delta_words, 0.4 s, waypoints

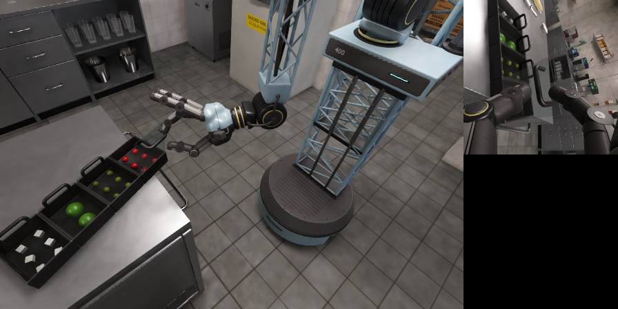R -149 482 475, -96 25 -16, -29 -86 41, 24, tips 0 -25 176, 30 118 163, 0 22 178, -30 118 163. Camera 679, 3 76 65, 100 -4 0

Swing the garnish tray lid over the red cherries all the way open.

R right 57 up 39 away 9 tipaway 0 open 31t500485500i500506495m500516500r500506495
